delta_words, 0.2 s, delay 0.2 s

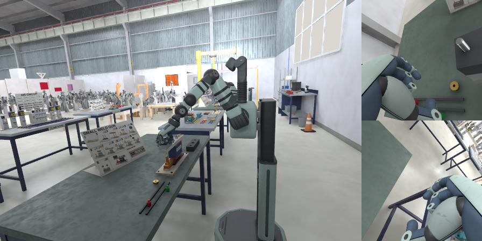R 101 204 1813, 0 100 0, -87 0 49, 26, tips 13 13 91, 13 66 91, 5 37 62, -8 34 55. L -101 315 961, 0 100 1, 94 0 33, 24, tips 13 -14 91, 13 -64 92, 5 -36 63, -8 -34 55. Base. Camera 518, -1 19 98, 100 6 0

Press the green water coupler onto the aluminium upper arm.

R right 0 open 1t500500500i500500500m500500500r500500500 L right 5 down 65 near 69 ccw 23 close 4t501497500i500504500m500500500r500500500 B500500500
